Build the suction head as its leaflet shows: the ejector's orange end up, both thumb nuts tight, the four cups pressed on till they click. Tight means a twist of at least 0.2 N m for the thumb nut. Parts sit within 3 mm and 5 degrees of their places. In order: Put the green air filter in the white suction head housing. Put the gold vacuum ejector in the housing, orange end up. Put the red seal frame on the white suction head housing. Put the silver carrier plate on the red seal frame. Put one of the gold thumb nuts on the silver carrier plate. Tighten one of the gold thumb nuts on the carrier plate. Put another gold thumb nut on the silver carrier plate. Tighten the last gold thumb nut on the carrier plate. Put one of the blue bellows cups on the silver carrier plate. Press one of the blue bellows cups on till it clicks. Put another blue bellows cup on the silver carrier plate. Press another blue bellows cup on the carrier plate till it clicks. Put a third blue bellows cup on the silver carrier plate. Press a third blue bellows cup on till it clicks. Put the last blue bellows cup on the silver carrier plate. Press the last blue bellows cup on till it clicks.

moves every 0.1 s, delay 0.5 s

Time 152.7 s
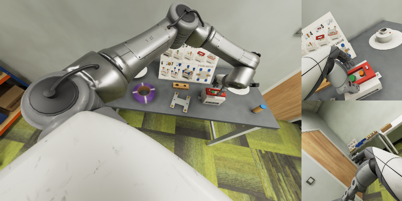C557 R642571220535517592594493466104t509490633i525612635m507613635r489613631e616491155 L606625351512599500486501401061t512489634i526411636m506412635r489454563e520536347 E538557

L461490495499505497500
L450497495499506497500
L447502494499507499500
L447506493500507502500
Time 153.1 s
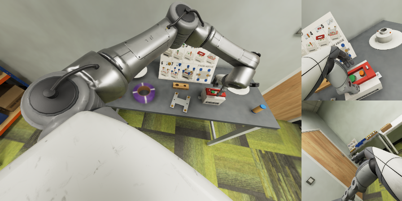C557 R642571220535517592594493466104t509490633i525612635m507613635r489613631e616491155 L605624352512599500486501401063t512489634i526409636m507410635r489456569e520536348 E538557

L447509493500507504500
L448511493501507505500
L449514493502507507500
L454517493503506508500
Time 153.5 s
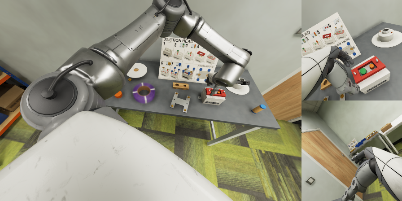C557 R641571220535517592594493466104t509490633i525612635m507613635r489613631e616491155 L591620350517599498480502402066t512490634i526408635m507408635r489457571e507528356 E538557

L462519494503505508500
L473520496502504507500
L486519499501502505500
L495514499
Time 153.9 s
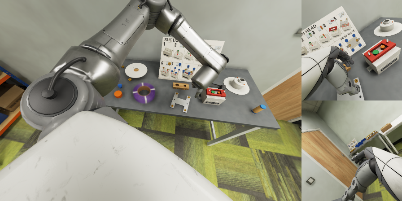C557 R642571220535517592594493466104t509490633i525612635m507613635r489613631e616491155 L567624347512599498468502405066t512490634i526408635m507408635r489457571e491525363 E538557

L498506499
hold
hold
L499508501
